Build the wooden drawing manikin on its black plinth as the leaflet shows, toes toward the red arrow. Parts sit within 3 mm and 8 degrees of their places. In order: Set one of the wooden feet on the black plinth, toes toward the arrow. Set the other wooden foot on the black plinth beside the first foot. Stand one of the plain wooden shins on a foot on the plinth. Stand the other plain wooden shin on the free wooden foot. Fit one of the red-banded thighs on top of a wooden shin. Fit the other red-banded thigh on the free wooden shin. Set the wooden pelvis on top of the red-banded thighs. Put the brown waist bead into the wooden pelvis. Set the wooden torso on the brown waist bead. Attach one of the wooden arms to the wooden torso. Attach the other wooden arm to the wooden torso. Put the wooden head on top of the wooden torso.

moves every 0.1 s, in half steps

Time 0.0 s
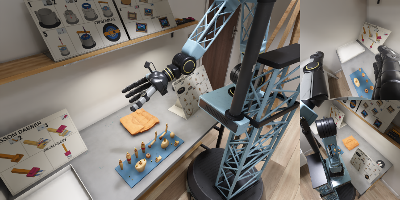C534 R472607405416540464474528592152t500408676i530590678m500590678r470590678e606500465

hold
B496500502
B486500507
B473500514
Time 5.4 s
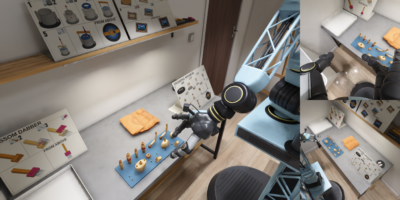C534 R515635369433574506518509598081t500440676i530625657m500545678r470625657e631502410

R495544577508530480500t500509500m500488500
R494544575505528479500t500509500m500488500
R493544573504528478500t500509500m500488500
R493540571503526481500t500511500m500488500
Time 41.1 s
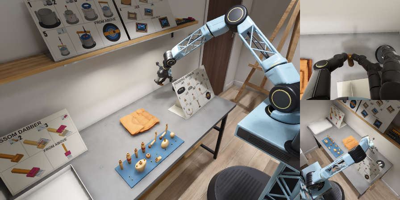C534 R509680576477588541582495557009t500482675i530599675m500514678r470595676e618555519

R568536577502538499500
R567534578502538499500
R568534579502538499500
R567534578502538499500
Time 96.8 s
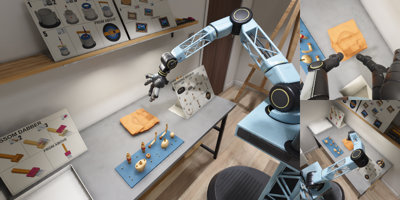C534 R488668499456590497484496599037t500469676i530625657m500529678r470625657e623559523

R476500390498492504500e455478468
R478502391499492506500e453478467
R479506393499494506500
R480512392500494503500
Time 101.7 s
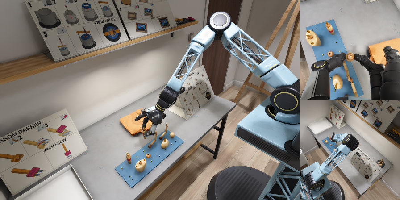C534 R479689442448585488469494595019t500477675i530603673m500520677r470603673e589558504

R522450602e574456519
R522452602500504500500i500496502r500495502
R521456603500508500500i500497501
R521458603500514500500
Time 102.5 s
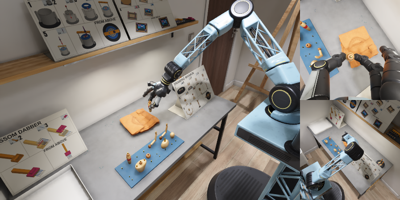C534 R488671486447584496485495599019t500477675i530595676m500520677r470595676e618547513

R527474605500520500500
R527476605500520500500
R530480606500520500500
R530482606502522499500
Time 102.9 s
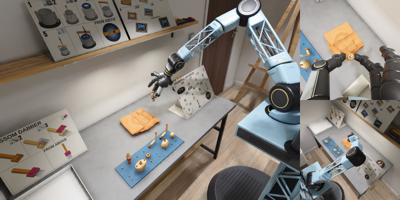C534 R494666508447584504499495600019t500477675i530595676m500520677r470595676e630547516

R531484607502522499500
R530486606500520500500
R531486607500520500500
R531486607500520500500
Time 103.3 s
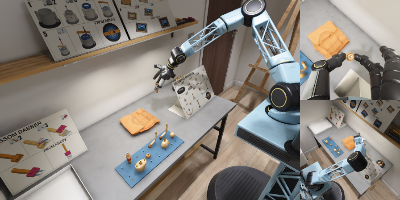C534 R501663531448585512514495599019t500477675i530595676m500520677r470595676e638548519

R532486605502520499500e526502506
R535490605502520499500e522500504
R539494605501520502500
R542498602501520502500
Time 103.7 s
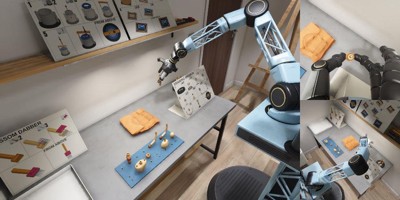C534 R508660554450585519528495596019t500477675i530595676m500520677r470595676e644550522

R549502602500522500500
R552506598502522499500
R557510595502520499500
R559512591501520502500
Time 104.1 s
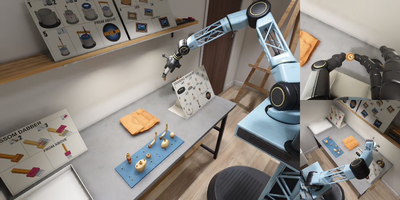C534 R519662575454585526542495590019t500477675i530595676m500520677r470595676e650553524

R563516590500520500500
R565520589502520499500e516506506
R565522586502520499500e512506504
R566522583502522499500
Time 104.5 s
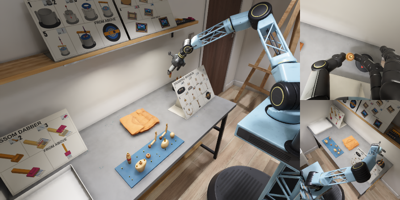C534 R532666594458585532555495583019t500477675i530595676m500520677r470595676e655555526

R566522581500520500500
R556520570501518502500
R548518559502514499500
R537512545502512499500
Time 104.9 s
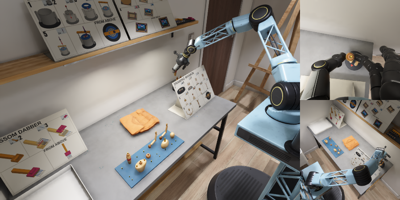C534 R544670609463585537565495576019t500477675i530595676m500520677r470595676e658559529

R527508535500510500500
R515504519
hold
R500500500502500499500
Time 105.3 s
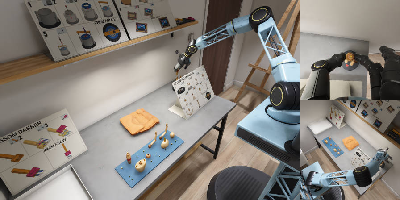C534 R548671614464585539568495573019t500477675i530595676m500520677r470595676e659561529

hold
R503500500
R516502506
R531504510498500501500
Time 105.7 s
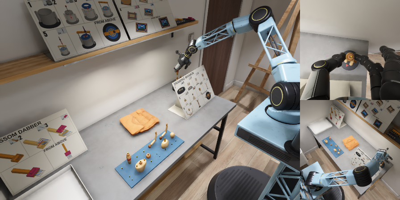C534 R549672615465585539568495573019t500477675i530595676m500520677r470595676e660560529

R541508513
R541510513498500501500
R529514509498500501500
R518514505498500501500
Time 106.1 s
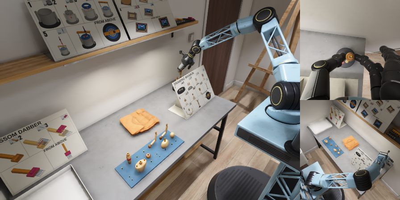C534 R557674617464585538568496573019t500477675i530595676m500520677r470595676e666563530

R507510503
hold
hold
hold
hold
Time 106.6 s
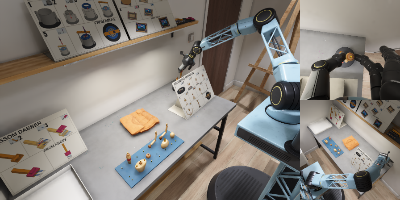C534 R558675618464585538568497573019t500477675i530595676m500520677r470595676e667564531

R500502500
R500506500498500501500
R500508500
R502508499
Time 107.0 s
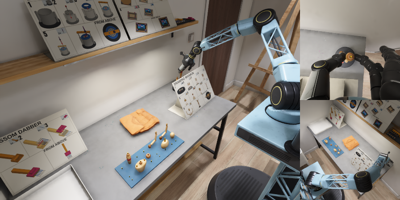C534 R558676618463585537568498573019t500477675i530595676m500520677r470595676e667565531

R502510499
R499510498
R500512500
R499510498
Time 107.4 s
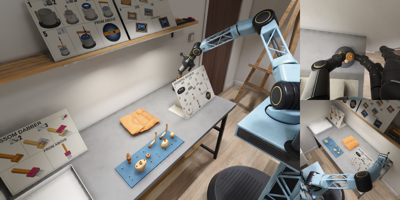C534 R558679618463585537568497573019t500477675i530595676m500520677r470595676e667565532

R500508500
R500500500
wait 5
Rm500480493
Rt500507498m500490497
Rt500499500m500499500
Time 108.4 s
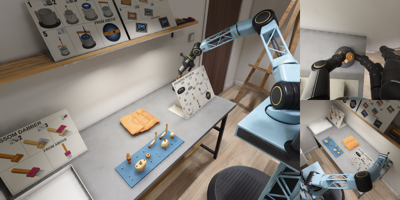C534 R558679618463585537568497573020t500477675i530595676m500520678r470595676e667566532

Rm500500499
Rt500499500m500501500
hold
Rt500499500m500501500
Rt500496500m500503500
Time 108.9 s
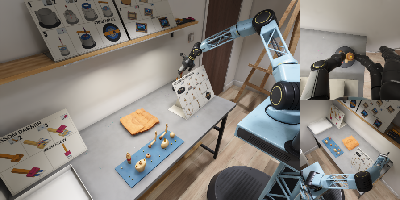C534 R558679617463585537568497573024t500475676i530595676m500522678r470595676e667566532

Rt500495500m500504500
Rt500497500i500505498r500505498
Ri500517491r500517491
R500484500i500520489m500501500r500520488
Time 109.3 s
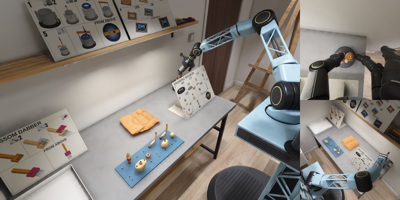C534 R558679618463585537568497573031t500471676i530601673m500526678r470601673e667566532

R500462500i500519488m500501500r500518488
R497434492500498500500t500497500i500514490m500503500r500514490
R490418482500494500500i500509492m500503500r500510493
R478416462500490500500i500505495r500506495
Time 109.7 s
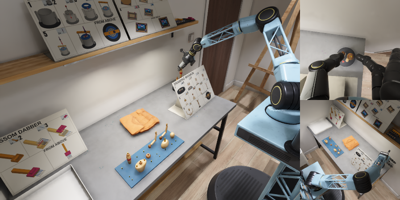C534 R557667616463585537567497574035t500470676i530621660m500528678r470622659e670561529

R464430438500488500500i500504496
R452446421500488500500i500505496r500502498
R449456413500490500500r500504496e483450468
R447464410500490500500r500504496e477452467
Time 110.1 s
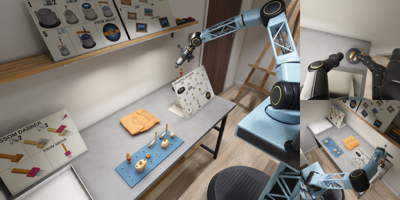C534 R548654600460585534561497579037t500469676i530623658m500529678r470622660e669551522

R447468407500488500500e478458469
R445472407500488500500r500504496
R446472409500488500500
R445474407500488500500
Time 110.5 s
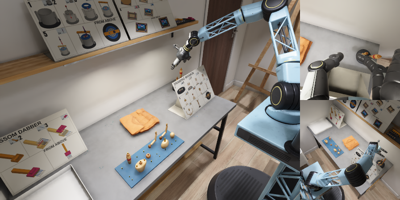C534 R537648581457584532554496584037t500468676i530625657m500529678r470622660e663542516

R447476407500488500500
R447482403500488500500
R447484403498490501500
R447490403498490501500e464474474
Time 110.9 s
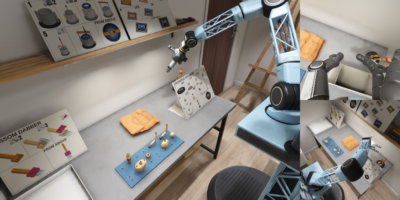C534 R526644560454584529548496588037t500468676i530625657m500529678r470622660e657536510

R450494403500488500500e462474473
R450500401500488500500e460478474
R451502402500490500500e458480475
R451508402500490500500e455484478
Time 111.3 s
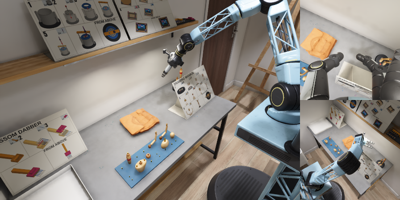C534 R515644540452584526541495591037t500468676i530625657m500529678r470622660e649530504

R452510400500488500500e452486477
R454514400500488500500e451488476
R454514400500488500500e448488475
R453516401498490501500e447492476
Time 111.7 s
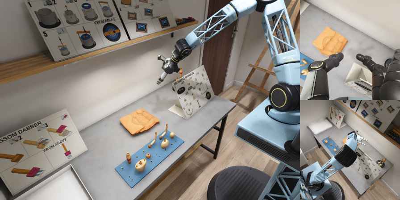C534 R506646521451584522534495594037t500468676i530625657m500529678r470622660e638527498

R454516403500490500500e445494477
R454518400500488500500e445496477
R454518400500488500500
R454522403500490500500
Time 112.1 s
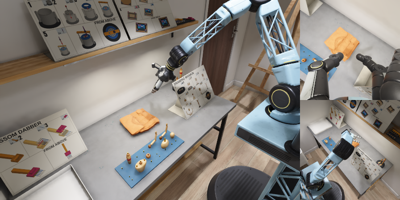C534 R495650497449584518526495597037t500468676i530625657m500529678r470622660e626526493

R454524403500490500500
R457528403500488500500
R457530403500488500500
R458536405500490500500
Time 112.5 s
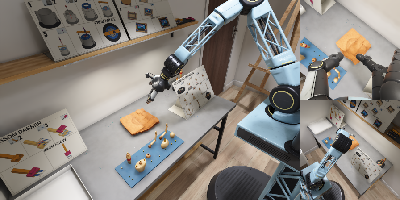C534 R486656477448584514518495598037t500468676i530625657m500529678r470622660e612528489

R458538405501490502500
R458540405500490503500
R461542405498492501500
R460544408
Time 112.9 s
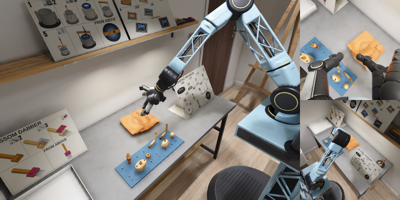C534 R477665457446584510511495599037t500468676i530625657m500529678r470622660e597534485

R460546408
R462546407
R460544408e423548473
R460546408e423552471
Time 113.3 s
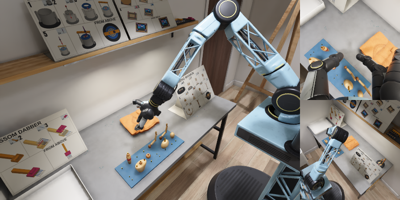C534 R469674437447584510511495599037t500468676i530625657m500529678r470622660e581543480

R460548408e424554465
R463548409e428552460
R464546413e433552457
R468544422e440550459
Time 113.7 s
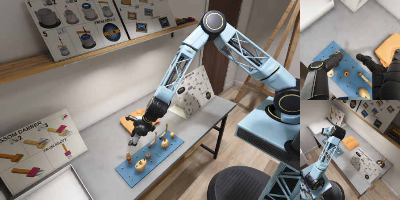C534 R460685418447584510511495599037t500468676i530625657m500529678r470622660e565555472

R473540433
R482536454
R490536475
R496526491
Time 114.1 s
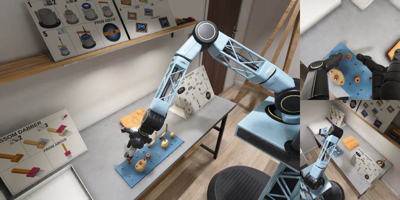C534 R456693407447584510511495599037t500468676i530625657m500529678r470622660e557563466

R499512498
hold
hold
R500502500
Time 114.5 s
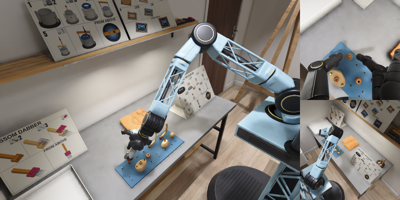C534 R456695407446584510511495599037t500468676i530625657m500529678r470622660e556564466

R499514498
R499530498
R500542500
R500546500
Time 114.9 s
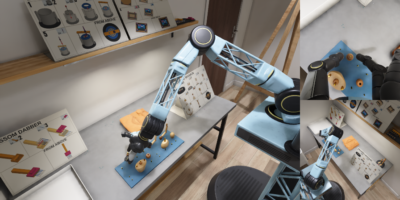C534 R456700407446584510511495599037t500468676i530625657m500529678r470622660e554568465

R501540502
R502530499
R502514499
hold
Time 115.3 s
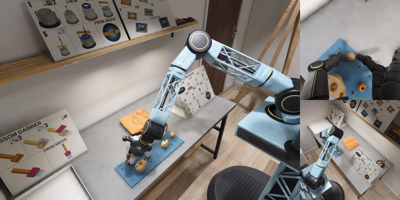C534 R456707407446584510511495599037t500468676i530625657m500529678r470622660e551572465

R501500502
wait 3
Rt500503500m500497500r500503497
Rt500505500m500495500
hold
